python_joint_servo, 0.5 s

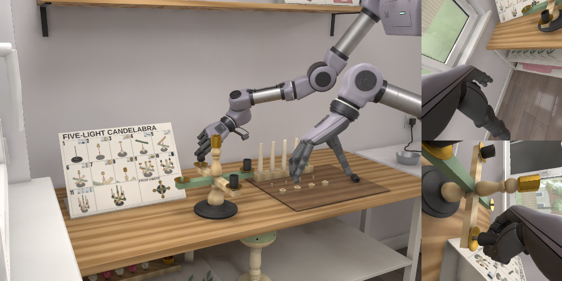R joints 27 7 51 63 -43 -129, 647 -231 173, 70 -8 -71, 19 98 8, 18, tips 15 30 124, 22 65 126, 5 61 125, -12 43 55, -28 40 51. L joints -22 10 132 0 -82 0, 317 326 303, -15 17 -97, -99 4 16, 96, tips 15 12 123, 26 -105 124, 5 -106 125, -16 -106 122, -40 -102 103. Torso joints 790. Base. Camera 509 1230 618, 7 -96 -26, -100 -7 0
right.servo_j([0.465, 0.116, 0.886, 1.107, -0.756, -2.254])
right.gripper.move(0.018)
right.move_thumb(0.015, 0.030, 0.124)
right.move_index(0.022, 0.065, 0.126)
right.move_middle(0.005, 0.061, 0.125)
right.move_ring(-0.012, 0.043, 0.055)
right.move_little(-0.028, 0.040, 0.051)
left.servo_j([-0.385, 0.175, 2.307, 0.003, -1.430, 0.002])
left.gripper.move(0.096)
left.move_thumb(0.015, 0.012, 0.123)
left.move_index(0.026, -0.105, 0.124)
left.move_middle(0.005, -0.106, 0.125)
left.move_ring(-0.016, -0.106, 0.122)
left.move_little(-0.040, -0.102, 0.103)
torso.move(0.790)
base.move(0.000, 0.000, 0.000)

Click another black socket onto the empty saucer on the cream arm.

right.servo_j([0.499, 0.117, 0.800, 1.159, -0.736, -2.328])
right.gripper.move(0.003)
right.move_thumb(0.020, 0.056, 0.114)
right.move_index(0.020, 0.044, 0.118)
right.move_middle(0.005, 0.055, 0.122)
right.move_ring(-0.012, 0.042, 0.056)
right.move_little(-0.028, 0.040, 0.050)
